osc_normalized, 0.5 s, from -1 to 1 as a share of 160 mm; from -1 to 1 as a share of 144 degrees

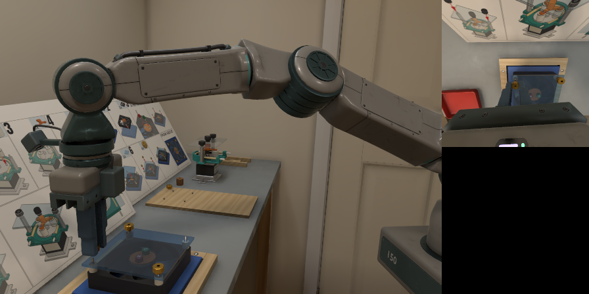R 740 97 89, -1 0 -100, -28 -96 0, 15. Base. Camera 609 585 341, -10 -97 -22, -100 10 2

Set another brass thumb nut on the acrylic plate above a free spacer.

[0.011, -0.008, -0.068, 0.000, 0.000, -0.080, 1.00, 0.000, 0.000, 0.000]
